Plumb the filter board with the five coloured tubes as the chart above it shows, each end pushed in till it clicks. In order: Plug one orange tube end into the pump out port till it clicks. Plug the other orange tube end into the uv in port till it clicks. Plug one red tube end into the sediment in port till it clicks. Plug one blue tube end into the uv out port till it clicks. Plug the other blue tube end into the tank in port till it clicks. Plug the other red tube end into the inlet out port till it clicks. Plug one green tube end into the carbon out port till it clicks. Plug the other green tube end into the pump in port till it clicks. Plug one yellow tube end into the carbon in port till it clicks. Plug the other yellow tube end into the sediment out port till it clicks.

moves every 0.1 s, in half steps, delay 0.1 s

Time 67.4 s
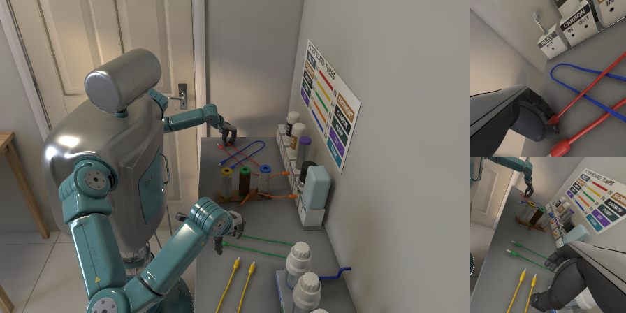C535 R501683409500600500555500583058t515510624i521583625m504583625e441671350 L499726600498600502425500434013t515467625i521439625m504440626e411694578

Lt502482494i499508497m500506497
Lt504468486i499517492m500511495
Lt505459478i499525488m501515493
Lt505461479
hold
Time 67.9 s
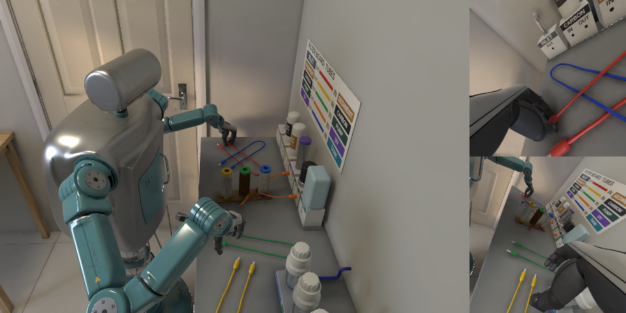C535 R501683409500600500555500583058t515510624i521583625m504583625e441671350 L499726600498600502425500434008t515464624i520440625m505441625e411694578

hold
hold
L500482500
L502460499500502500500
L507434495500508500500
